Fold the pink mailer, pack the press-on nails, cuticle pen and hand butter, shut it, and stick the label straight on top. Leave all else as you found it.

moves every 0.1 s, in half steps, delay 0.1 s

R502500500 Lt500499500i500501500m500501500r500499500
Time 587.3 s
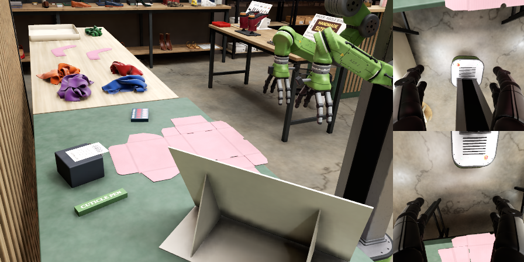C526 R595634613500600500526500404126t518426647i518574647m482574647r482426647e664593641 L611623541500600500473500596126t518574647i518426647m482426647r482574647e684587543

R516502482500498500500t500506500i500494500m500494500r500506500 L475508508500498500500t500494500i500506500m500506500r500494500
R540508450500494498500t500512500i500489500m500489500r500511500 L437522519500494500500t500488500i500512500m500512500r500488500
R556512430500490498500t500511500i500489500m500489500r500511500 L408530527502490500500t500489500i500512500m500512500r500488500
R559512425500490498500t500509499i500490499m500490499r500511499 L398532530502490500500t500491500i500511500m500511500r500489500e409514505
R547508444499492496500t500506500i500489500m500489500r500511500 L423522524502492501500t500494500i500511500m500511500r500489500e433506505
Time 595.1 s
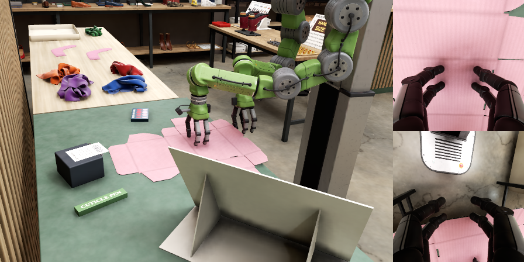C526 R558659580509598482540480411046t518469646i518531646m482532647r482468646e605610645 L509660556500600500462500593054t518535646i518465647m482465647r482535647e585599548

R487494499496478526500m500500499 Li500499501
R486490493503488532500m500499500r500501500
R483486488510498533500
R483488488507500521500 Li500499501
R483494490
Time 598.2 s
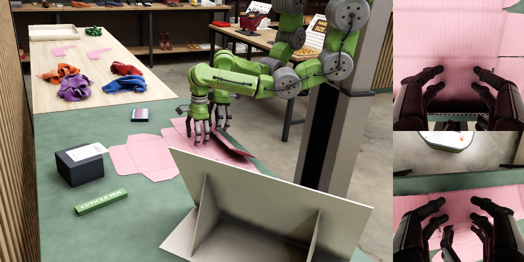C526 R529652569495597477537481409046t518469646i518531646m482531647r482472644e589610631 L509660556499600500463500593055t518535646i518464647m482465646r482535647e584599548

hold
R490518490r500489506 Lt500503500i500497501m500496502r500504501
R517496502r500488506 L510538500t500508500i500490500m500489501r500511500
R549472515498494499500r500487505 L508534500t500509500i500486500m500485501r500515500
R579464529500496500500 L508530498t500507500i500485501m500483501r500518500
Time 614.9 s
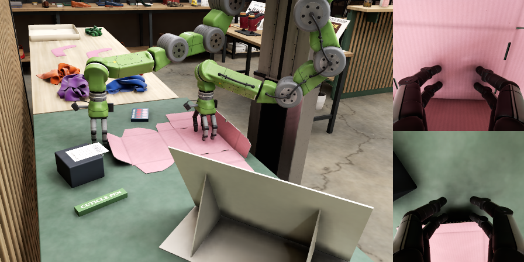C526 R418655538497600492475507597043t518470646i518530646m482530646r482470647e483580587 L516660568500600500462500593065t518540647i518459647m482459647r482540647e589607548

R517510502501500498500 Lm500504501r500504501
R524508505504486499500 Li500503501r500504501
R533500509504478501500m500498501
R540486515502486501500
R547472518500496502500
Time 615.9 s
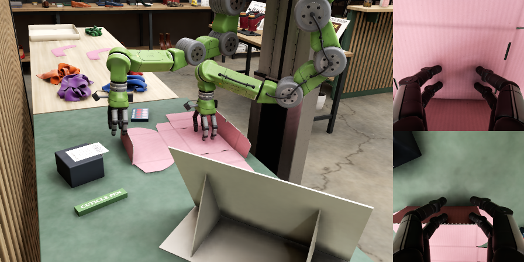C526 R437647546492599493463504593043t518470646i518530646m482529647r482469647e502586597 L516660568500600500462500593064t518540647i518460647m482460647r482541647e589607548

R538520514t500501500i500499500r500502499
R500494500500504498500r500502500 Li500501501
R469468489500510500500r500501500
R466464487499520504500m500499500
R477472491499528504500
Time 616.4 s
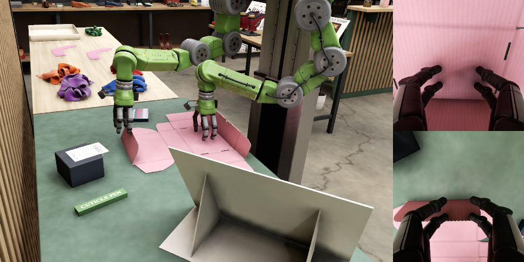C526 R437644546490599493470503595042t518471646i518529646m482529646r482471647e503586597 L516660568500600500462500593064t518540647i518460647m482460647r482540647e590607548

R486474493497532507500 Lm500503501
R488478494497528507500
R493488497499516504500 Lr500503500
Li500501501
Rm500501500
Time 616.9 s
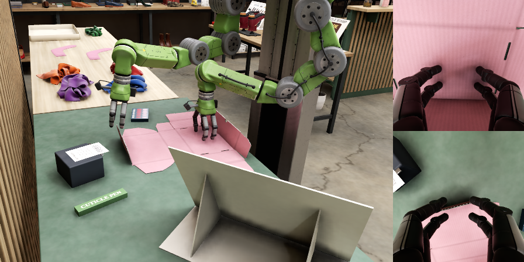C526 R435639544485599494489504599042t518471646i518529646m482528646r482471647e503585597 L516660568500600500462500593064t518540647i518460646m482460646r482541646e589607548

Lm500502501
Li500500501
hold
R496504499 Lr500502501
R494504499
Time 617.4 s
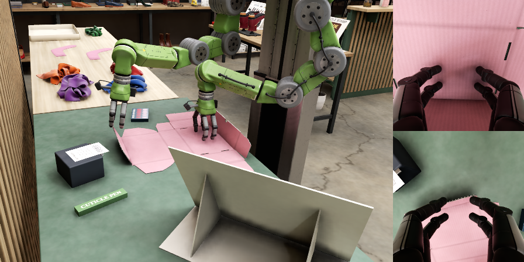C526 R434639544485599494488504599042t518471646i518529646m482529646r482471647e503585597 L516660568500600500462500593064t518540647i518460646m482460646r482541646e589607548

Lr500502502
Li500500502m500502502
hold
hold
R501502496498510499500 L505526497t500506500i500494502m500497502r500509501
R504500491495520497500 L506520499t500511500i500488501m500490502r500516500
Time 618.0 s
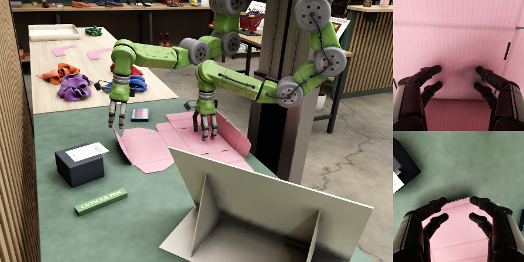C526 R434640544485599494491505600042t518471646i518529646m482529646r482471647e502585596 L516660568500600500462500593065t518541647i518460647m482460647r482540647e590607548

R506498490493522496500 L506516501t500509500i500485501m500488501r500518500
R508496490493522496500 L508510500502502501500i500484500m500486501r500516499
R508496490493522497500 L510498498i500484499m500486500r500502499
R510496490493522497500 L509488496t500495500i500499500m500499500r500499500
R512496489493522497500 L507476494504498501500t500490500i500509499m500507499r500491500
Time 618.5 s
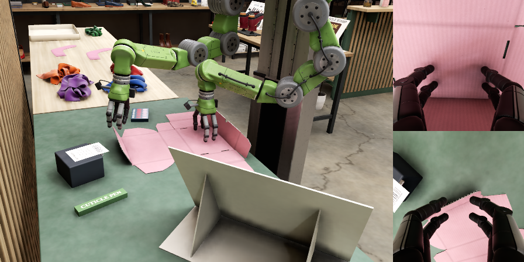C526 R435639541487599491512511599042t518471646i518529646m482529646r482471647e503586596 L517659568500600501463499593088t518549647i518445647m482447648r482556647e591607548

R510496490493522497500 L506470488502492500500t500489500r500488500
R508496492495522495500 L508476473500480500500i500510500m500510499r500488500
R506498492495522495500 L511486458500468500500t500497500i500505500m500504500r500488500
R506498490495522497500 L512490452500464500500i500505500m500505500r500495500
R507498488493522497500 L513492450500462498500t500499500i500505500m500503500r500495500
